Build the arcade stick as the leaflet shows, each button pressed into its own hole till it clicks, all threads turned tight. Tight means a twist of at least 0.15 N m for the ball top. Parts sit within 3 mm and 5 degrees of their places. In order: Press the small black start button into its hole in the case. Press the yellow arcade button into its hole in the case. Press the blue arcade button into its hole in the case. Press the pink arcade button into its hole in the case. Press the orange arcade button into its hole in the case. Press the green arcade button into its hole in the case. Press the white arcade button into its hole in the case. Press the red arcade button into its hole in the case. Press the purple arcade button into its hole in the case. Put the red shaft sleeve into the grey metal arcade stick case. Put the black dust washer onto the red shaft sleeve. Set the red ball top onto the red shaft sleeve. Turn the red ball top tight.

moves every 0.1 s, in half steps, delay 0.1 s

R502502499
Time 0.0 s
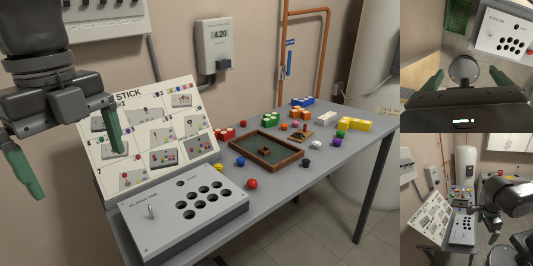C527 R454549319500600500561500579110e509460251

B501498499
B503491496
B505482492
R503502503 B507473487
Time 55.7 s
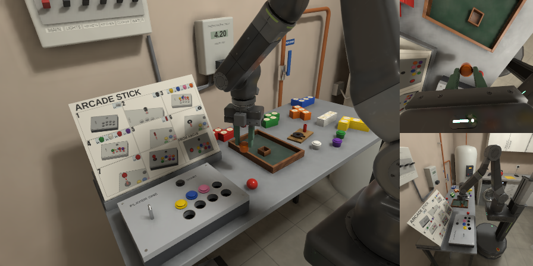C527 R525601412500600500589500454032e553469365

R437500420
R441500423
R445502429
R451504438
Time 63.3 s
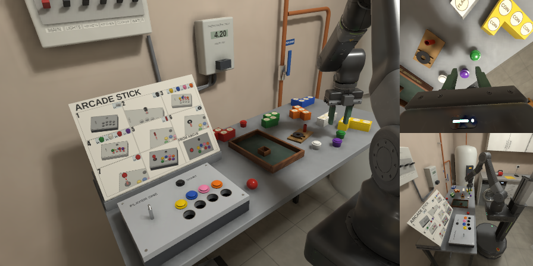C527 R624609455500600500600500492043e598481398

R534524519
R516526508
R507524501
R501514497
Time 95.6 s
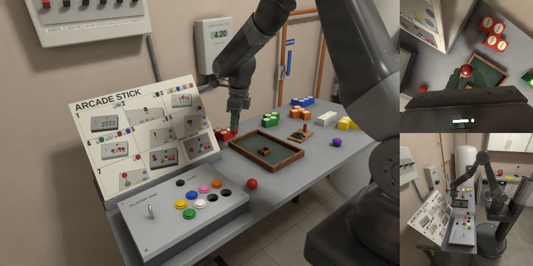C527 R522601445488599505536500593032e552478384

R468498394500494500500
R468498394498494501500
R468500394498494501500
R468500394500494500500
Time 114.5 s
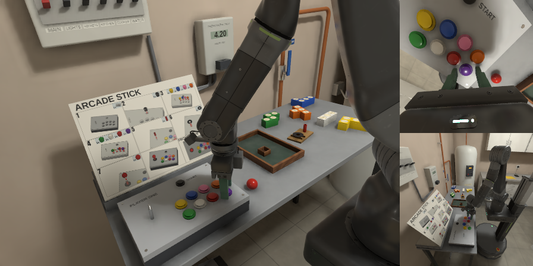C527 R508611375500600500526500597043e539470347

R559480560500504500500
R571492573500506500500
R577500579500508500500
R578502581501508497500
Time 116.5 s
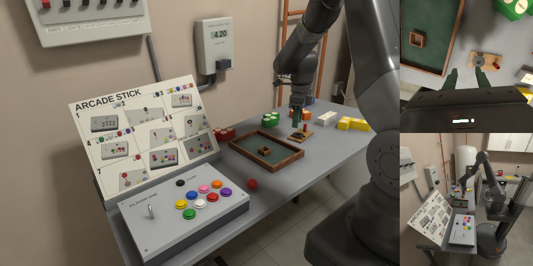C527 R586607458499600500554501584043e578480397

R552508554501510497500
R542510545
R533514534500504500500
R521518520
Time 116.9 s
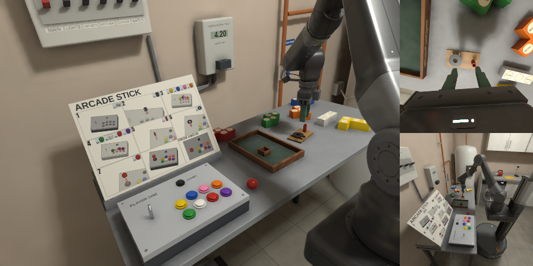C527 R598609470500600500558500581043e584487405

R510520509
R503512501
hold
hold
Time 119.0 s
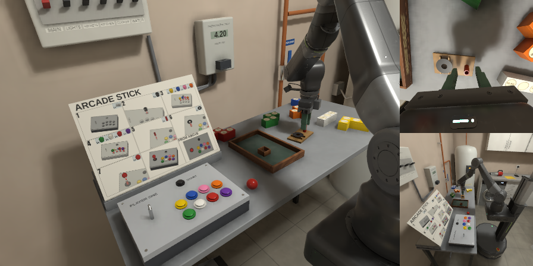C527 R601620473500600500559500581043e586494412

R499502498
hold
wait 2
R499500498500500500460
R499500498500500500460
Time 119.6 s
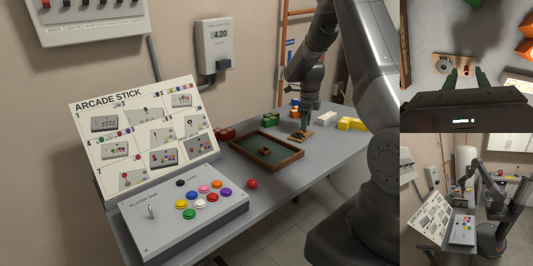C527 R601621473500600500559500581043e586494413

R501500497502500499460
R500500496502500499470
hold
hold
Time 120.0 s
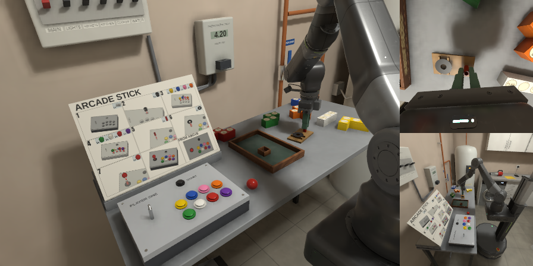C527 R601621473500600500559500581013e586494412

R499490498
R499468498
R496444495
R487426488
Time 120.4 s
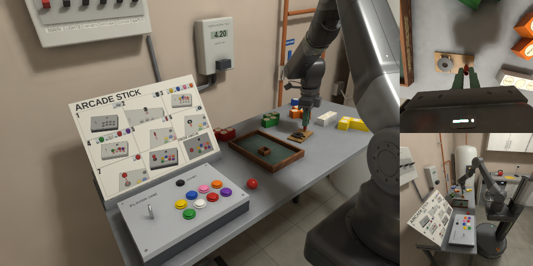C527 R601616473500600500559500581012e586492411

R466430470498502501500
R440452449
R424472434500504500500
R417484428500506500500
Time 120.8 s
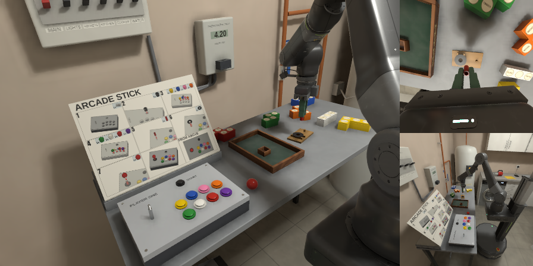C527 R591603466500600500560500580012e582483400

R417490428500508500500
R417492428500508500500
R415494429501506502500
R417494428499506503500
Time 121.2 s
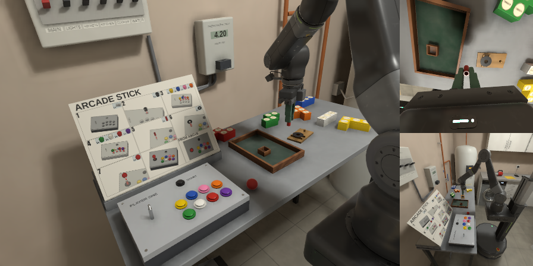C527 R575601452501600500564499577012e573475389

R417494428498506501500
R417492428498506501500
R417492428501506502500
R418494430501506502500
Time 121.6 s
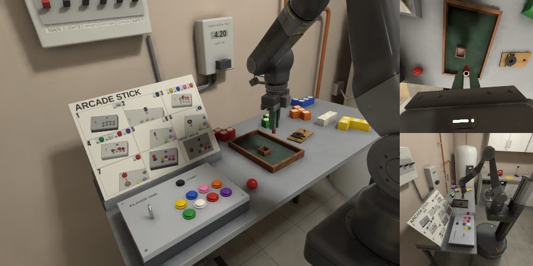C527 R557599437501600500568500574012e566470378

R417494428498506501500
R415494429498508501500
R416492431501508502500
R418494430499506503500
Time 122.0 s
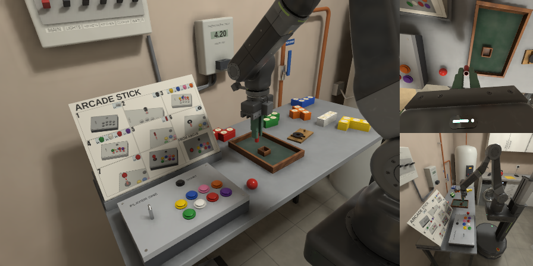C527 R536597419501600500572499569012e560467367

R418494430498506501500
R416494431498506501500
R416494431501506502500
R416492431501506502500
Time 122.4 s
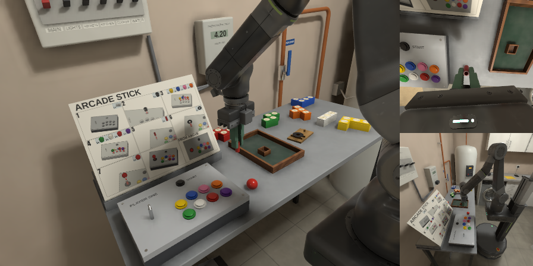C527 R518596404501600500575499566012e554466358

R416492431498508501500
R416494431498508501500
R416494431498506501500
R416494431498506501500
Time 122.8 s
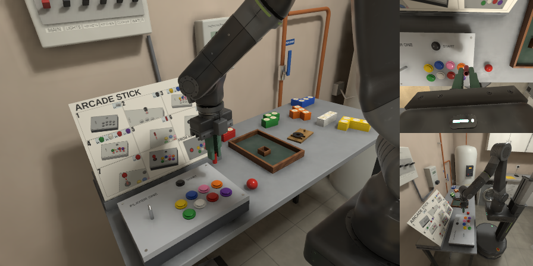C527 R502594391501600501578499562012e548467350

R416494431499506503500
R416494431499506503500
R418494432498506501500
R422494435500506500500
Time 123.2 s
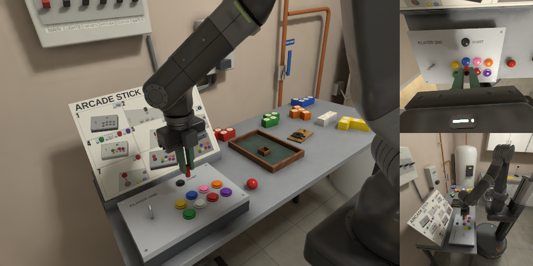C527 R481592373500600500582500558012e541469343

R428496441500506500500
R438500448498506501500
R448502456499504503500
R457506463
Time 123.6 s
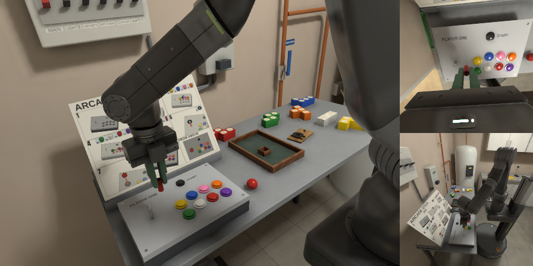C527 R466591361501600500584499554012e533472338

R470512473
R482518483
R493516494
hold
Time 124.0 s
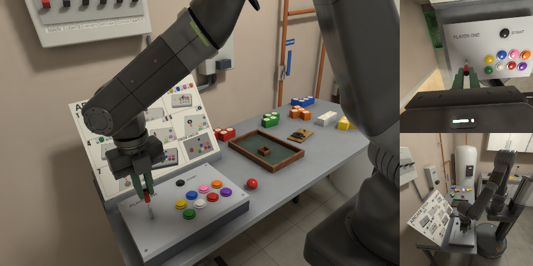C527 R460594356500600500584500554012e528475335

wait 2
R502502499
hold
R503502501
hold
R504502500
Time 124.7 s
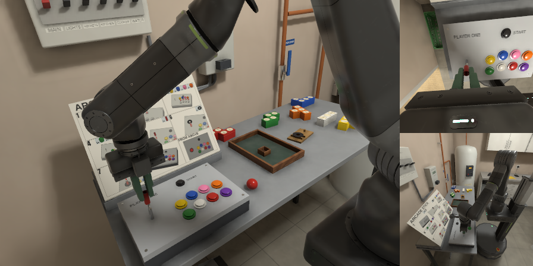C527 R460595356500600500584500554012e527476335

hold
hold
R503506501
R501512502
R501518502
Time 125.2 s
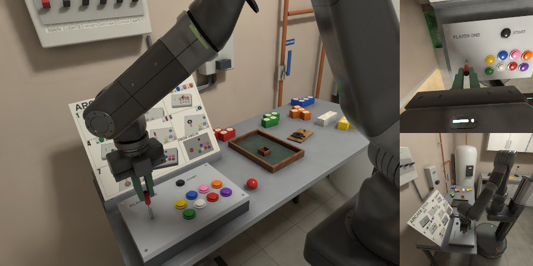C527 R460595356500600500584500554012e527476335

R503518501
R502518499
R502518499
R502520499
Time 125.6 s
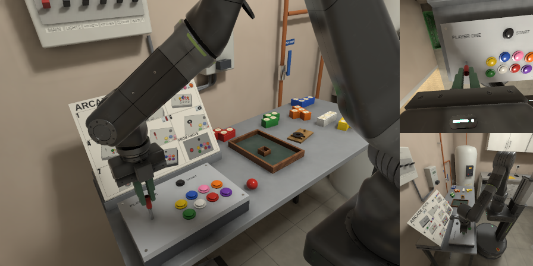C527 R460599356500600500584500554012e524478335

R503524501
R503526501
R502526499
R502524499
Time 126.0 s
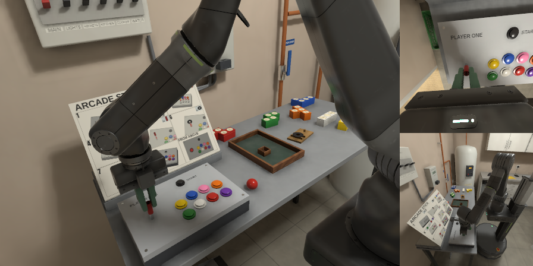C527 R460604356500600500584500554012e522480336

R502520499
R503512501
R503508501
hold
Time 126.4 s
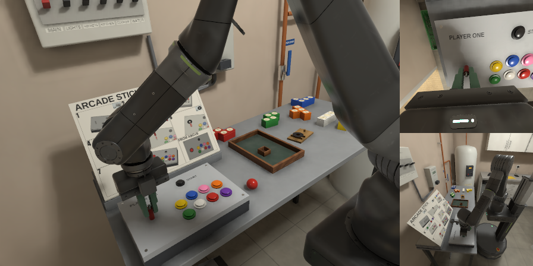C527 R460608356500600500584500554012e519482336

R502502499
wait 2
R502502499500500500540
R502502499500500500540
R502502499500500500540
R502502499500500500540
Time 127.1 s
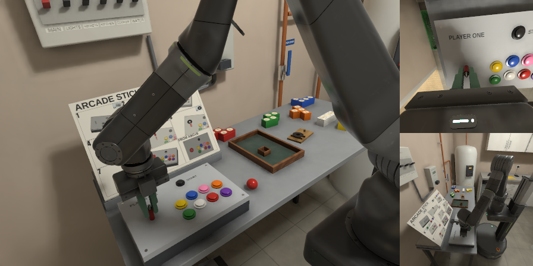C527 R460608356500600500584500554014e519482336

hold
hold
R503488501
R503468501
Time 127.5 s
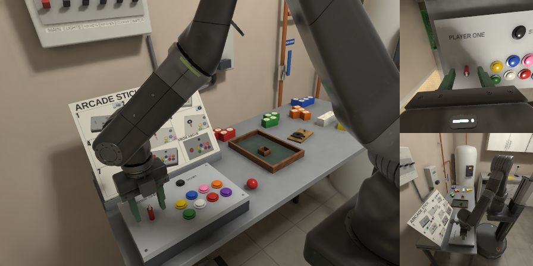C527 R460608356500600500584500554054e519482336

R515456509
R537460526
R557474546
R574488561
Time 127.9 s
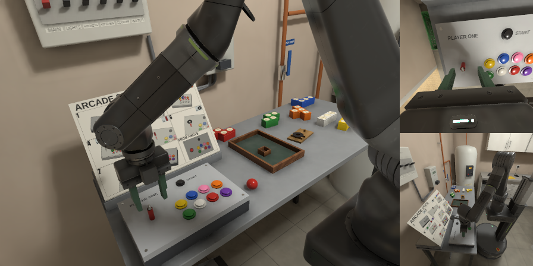C527 R463600359500600500584500554054e525477337

R581500566500498500500
R583506566500496500500
R583508566500496500500
R583506566500496500500
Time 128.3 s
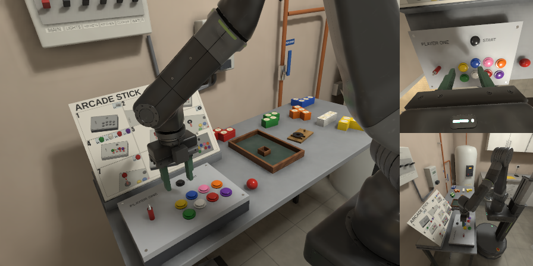C527 R480599372500600500583500555054e534472343

R584506568
R584508568502496499500
R583508566
R583508566501496497500
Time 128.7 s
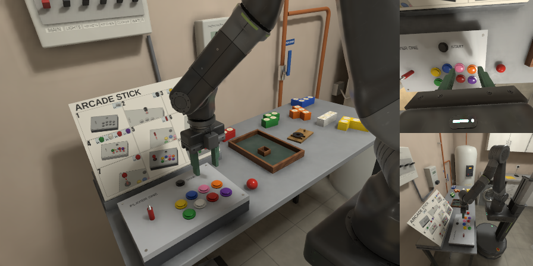C527 R498601387499600500582501558054e541470351

R583508566
R583508566500496500500
R583508566
R584508568502496499500
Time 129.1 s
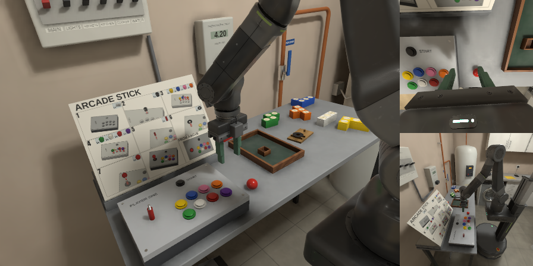C527 R515602402500600499580501560054e548469359

R582508568
R581508566502496499500
R581508566
R583508566501498497500
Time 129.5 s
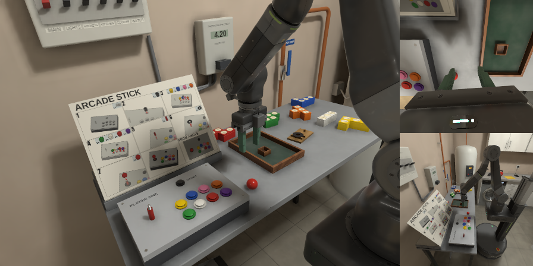C527 R533604416499600500578501562054e555469368

R583508566501496497500
R581506566
R581506566500496500500
R581508566
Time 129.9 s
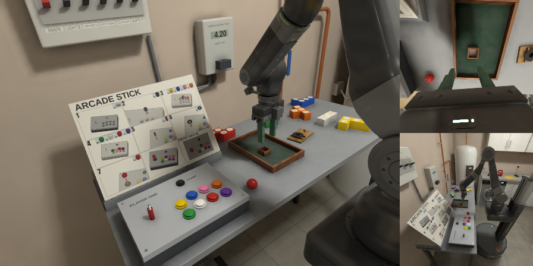C527 R551605431500600500577500564054e562472378

R581508566502496499500
R581508566
R580508565501496497500
R577508562
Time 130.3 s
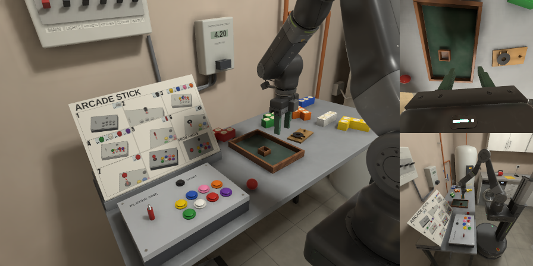C527 R569606446499600500575501566054e570476388

R568510556502498499500
R561514549500498500500
R551518540
R538522530502498499500
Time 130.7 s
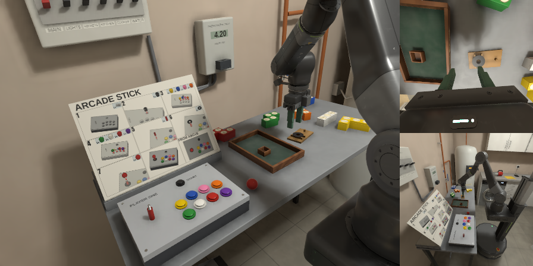C527 R584609458499600499574501567054e577481398

R525526518
R512526508
R503520501
hold
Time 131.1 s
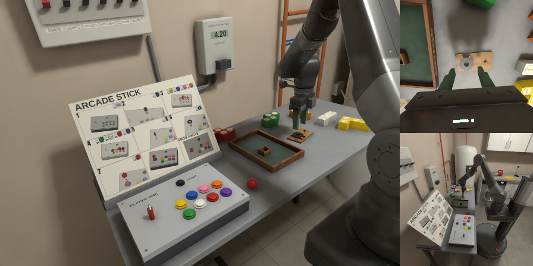C527 R590614463500600500573500568054e580486404

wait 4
R498500496
hold
hold
hold
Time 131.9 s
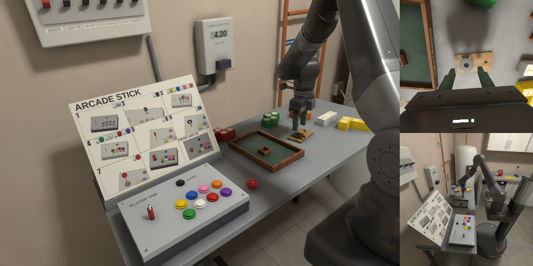C527 R590615463500600500573500568054e580486404

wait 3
R499516498
R497530499
R499534498
R499528498
R501522497
